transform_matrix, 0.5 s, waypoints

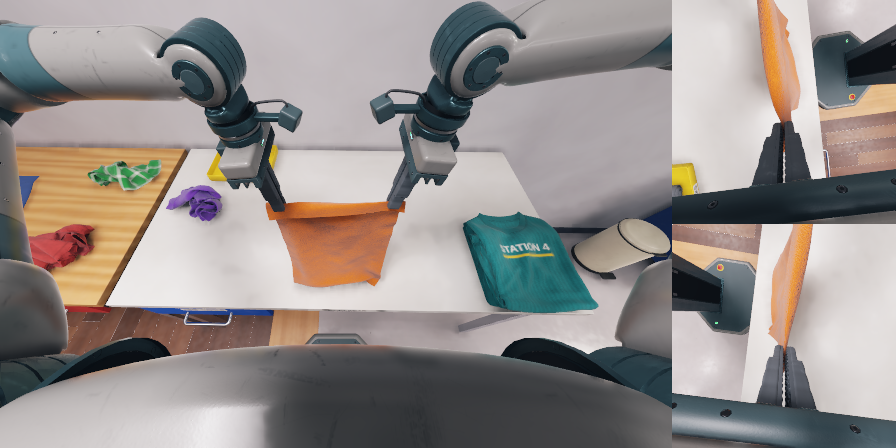R 414 -120 1204, 0 11 -99, 100 -1 0, 4. L 417 122 1190, -1 -10 -99, -100 1 1, 4. Base. Head 0 57. Camera 125 0 1567, 54 0 -84, 0 -100 0
right matrix: 0.009 1.000 -0.003 0.414 0.994 -0.009 0.107 -0.120 0.107 -0.004 -0.994 1.204; gripper: 0.004
left matrix: -0.010 -1.000 -0.010 0.417 -0.995 0.011 -0.104 0.122 0.104 0.009 -0.995 1.190; gripper: 0.004
base: 0.000 0.000 0.000
head: 0.001 1.000

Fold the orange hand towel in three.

right matrix: -0.008 1.000 -0.006 0.484 0.994 0.009 0.107 -0.121 0.107 -0.005 -0.994 1.156; gripper: 0.000
left matrix: 0.005 -1.000 -0.002 0.487 -0.994 -0.004 -0.112 0.122 0.112 0.003 -0.994 1.142; gripper: 0.000
head: -0.015 0.991
